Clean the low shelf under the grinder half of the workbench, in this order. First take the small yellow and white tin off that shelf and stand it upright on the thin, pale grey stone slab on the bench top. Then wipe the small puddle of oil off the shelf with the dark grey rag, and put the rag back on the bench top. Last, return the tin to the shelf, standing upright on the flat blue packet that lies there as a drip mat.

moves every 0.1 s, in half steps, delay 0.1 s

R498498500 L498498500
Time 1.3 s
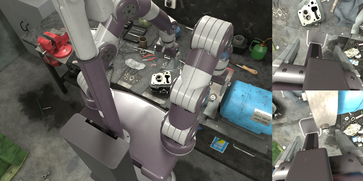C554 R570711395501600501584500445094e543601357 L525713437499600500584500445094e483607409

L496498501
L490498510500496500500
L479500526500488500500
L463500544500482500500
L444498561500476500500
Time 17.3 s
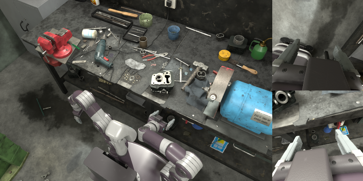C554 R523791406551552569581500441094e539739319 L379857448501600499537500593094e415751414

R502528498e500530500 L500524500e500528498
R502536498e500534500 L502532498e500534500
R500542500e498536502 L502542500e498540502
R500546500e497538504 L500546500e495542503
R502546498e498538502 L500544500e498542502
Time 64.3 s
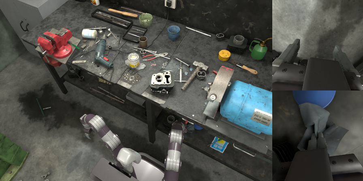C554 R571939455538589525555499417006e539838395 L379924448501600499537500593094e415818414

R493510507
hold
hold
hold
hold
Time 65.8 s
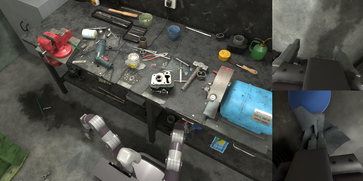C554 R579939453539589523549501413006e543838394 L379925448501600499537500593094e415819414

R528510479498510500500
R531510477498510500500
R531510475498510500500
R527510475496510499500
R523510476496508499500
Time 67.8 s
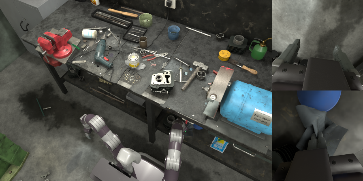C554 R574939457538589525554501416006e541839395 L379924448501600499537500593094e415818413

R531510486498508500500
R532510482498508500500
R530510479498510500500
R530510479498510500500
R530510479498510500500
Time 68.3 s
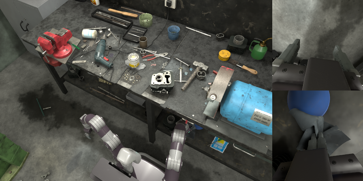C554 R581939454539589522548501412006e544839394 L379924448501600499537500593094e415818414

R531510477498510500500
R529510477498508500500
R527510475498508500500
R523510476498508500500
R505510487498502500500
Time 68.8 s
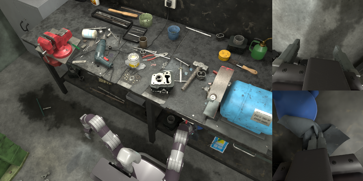C554 R588939449541589520541501409006e548838393 L379924448501600499537500593094e415818414

R484510499498496500500
R474510507498494500500
R471510515498492500500
R470510517500490502500
R470510519500490502500
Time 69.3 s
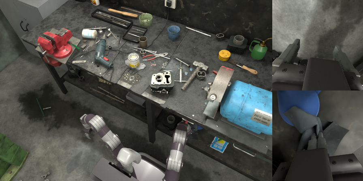C554 R583939451541589521546499411006e545839394 L379924448501600499537500593094e415819414

R472510519500492502500 L502498500
R472510519502492502500
R472510519501492504500
R472510521499490504500
R473510523500490502500
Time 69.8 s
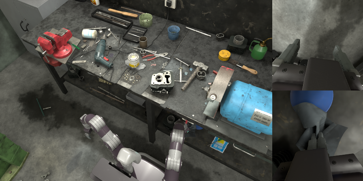C554 R576939456539589524553499415006e542840395 L379924448501600499537500593094e415818414

R479510523502492502500
R498510510502498502500
R517510497502504502500
R529510489500508500500
R531510486498510500500 L500498500
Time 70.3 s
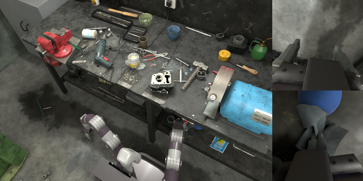C554 R577939458539589524552501415006e542840396 L379924448501600499537500593094e415818414

R530510481498510500500
R530510479498508500500
R530510479498508500500 L500498498
R530510479498510500500
R529510477498510500500
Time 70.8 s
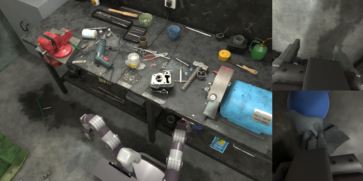C554 R584939455540589522546501411006e546840395 L379924448501600499537500593094e415818413

R529510477498510500500
R529510475498508500500
R525510474498508500500
R516510481
hold
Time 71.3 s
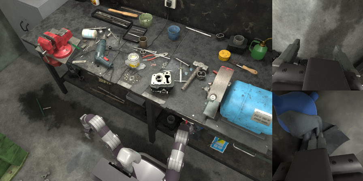C554 R590939450541589519540501408006e549839393 L379924448501600499537500593094e415818413

hold
hold
hold
hold
hold
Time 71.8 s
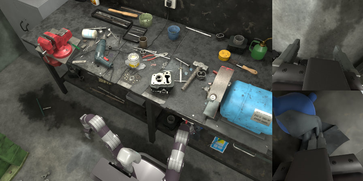C554 R590939450541589519540501408006e549839393 L379924448501600499537500593094e415818413

hold
hold
hold
hold
hold
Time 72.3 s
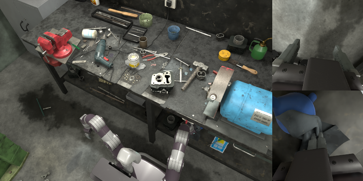C554 R590939450541589519540501408006e549839393 L379924448501600499537500593094e415818413

hold
hold
hold
hold
hold
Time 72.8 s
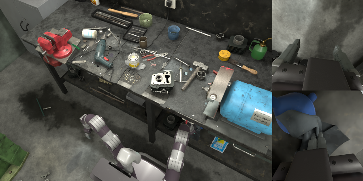C554 R590939450541589519540501408006e549839393 L379924448501600499537500593094e415818413

hold
hold
hold
hold
hold
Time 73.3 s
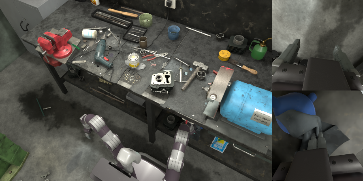C554 R590939450541589519540501408006e549839393 L379924448501600499537500593094e415818413

hold
hold
hold
hold
hold
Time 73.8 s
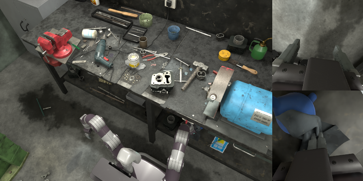C554 R590939450541589519540501408006e549839393 L379924448501600499537500593094e415818413

hold
hold
hold
hold
R488510498498498500500
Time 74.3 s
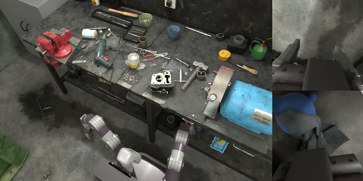C554 R590939450541589519540501408006e549839393 L379924448501600499537500593094e415818413

R475512501498494500500
R468512506498492500500
R468512510500492502500
R468512510499492504500
R467512512499490504500 L502498500
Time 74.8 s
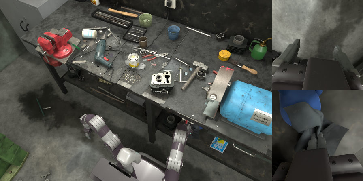C554 R583939452541589521546500411006e545839394 L379924448501600499537500593094e415819414

R467512512500490502500
R467510512500492502500
R467512514499492504500 L500498500
R468512516499490504500
R470510517502490502500
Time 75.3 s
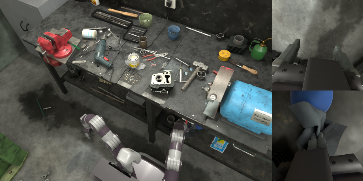C554 R576939456539589524553499415006e541839395 L379924448501600499537500593094e415818414

R475510516502492502500
R493512505500498502500
R512512492500504502500
R523510484500508502500
R528510479500510502500
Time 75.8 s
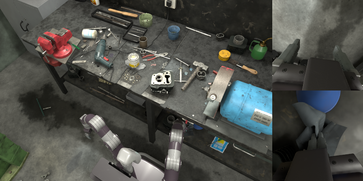C554 R575939457539589525553500415006e541839395 L379924448501600499536500593094e415818414

R529510475498510500500 L500498500
R527510475498508500500
R528510473498508500500
R526510472498510500500
R526510472496510499500
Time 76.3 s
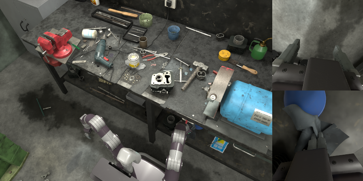C554 R582939451540589522546501411006e544838393 L379924448501600499537500593094e415819414

R526510472496510499500
R524510470498508500500
R520510469498508500500
R502510480498502500500
R481510494498496500500
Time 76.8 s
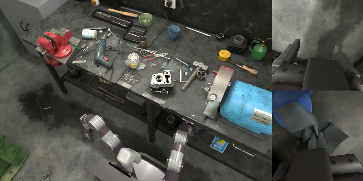C554 R586939446542589520541501409006e547837391 L379924448501600499537500593094e415819414

R471510505498492502500
R468510508498492502500
R468510510500492502500 L502498500
R467510512500492502500
R467510512499490504500
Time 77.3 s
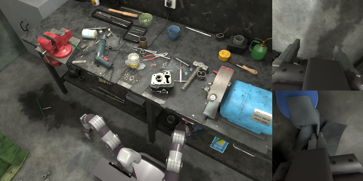C554 R579939448541589522547500412006e543837392 L379924448501600499537500593094e415819414

R467510514499490504500
R469510514500492502500
R471510515500492502500
R470510517502490502500 L500498498
R474510517502492502500
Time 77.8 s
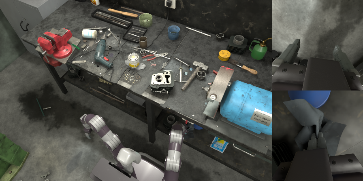C554 R571939452539589525554499416006e539837393 L379924448501600499537500593094e415818414

R493510507500498502500
R514510492500504502500
R524510482500508502500
R526510479500508502500 L500498500
R529510477498508500500
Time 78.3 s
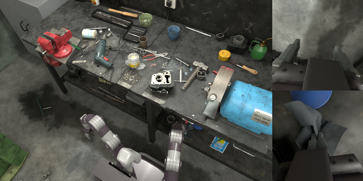C554 R573939451538589525552501415006e540836393 L379924448501600499537500593094e415818413

R529510475498510500500
R528510473498510500500
R526510472498510500500
R526510472496510499500
R526510470496510499500
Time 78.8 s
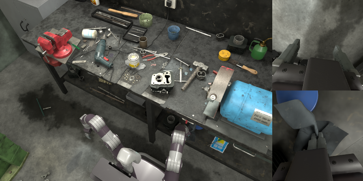C554 R580939446540589521545501411006e544836391 L379924448501600499537500593094e415818413

R524510470498508500500
R520510471498508500500
R501510482498502500500 L502498500
R483510495498496500500
R471510503498492500500
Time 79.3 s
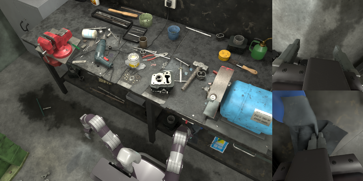C554 R582939442542589520542501409006e544835389 L379924448501600499537500593094e415818414

R466510506498492502500
R466510510497492504500
R469510512499492504500
R469510514502490502500
R469510514500490502500
